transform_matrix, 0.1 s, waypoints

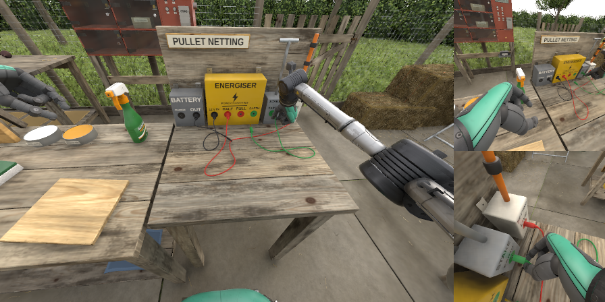R 741 -277 64, 50 36 -79, -1 -91 -42, 0, tips 13 40 124, 16 57 125, 7 44 68, -10 40 60, -21 40 54. L 508 335 249, -2 -64 -77, -100 4 -1, 11, tips 15 -28 125, 15 -66 125, 6 -43 74, -10 -40 66, -21 -39 60. Base. Head -5 32. Camera 180 -8 420, 71 -7 -70, -9 -100 2
right matrix: 0.865 -0.013 0.501 0.741 -0.220 -0.908 0.356 -0.277 0.450 -0.419 -0.789 0.064; gripper: 0.000; thumb: 0.013 0.040 0.124; index: 0.016 0.057 0.125; middle: 0.007 0.044 0.068; ring: -0.010 0.040 0.060; little: -0.021 0.040 0.054
left matrix: -0.039 -0.999 -0.016 0.508 -0.765 0.040 -0.642 0.335 0.642 -0.013 -0.766 0.249; gripper: 0.011; thumb: 0.015 -0.028 0.125; index: 0.015 -0.066 0.125; middle: 0.006 -0.043 0.074; ring: -0.010 -0.040 0.066; little: -0.021 -0.039 0.060
base: 0.000 0.000 0.000
head: -0.087 0.560

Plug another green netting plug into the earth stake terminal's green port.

right matrix: 0.862 -0.014 0.507 0.751 -0.220 -0.911 0.349 -0.274 0.457 -0.412 -0.788 0.062; thumb: 0.016 0.052 0.120; index: 0.018 0.044 0.120; middle: 0.007 0.044 0.066; ring: -0.010 0.040 0.058; little: -0.021 0.040 0.053
left matrix: -0.036 -0.999 -0.011 0.510 -0.768 0.035 -0.640 0.335 0.640 -0.014 -0.768 0.249; gripper: 0.012; thumb: 0.016 -0.027 0.125; index: 0.015 -0.066 0.126; ring: -0.010 -0.041 0.066
base: 0.000 0.000 0.001
head: -0.084 0.559
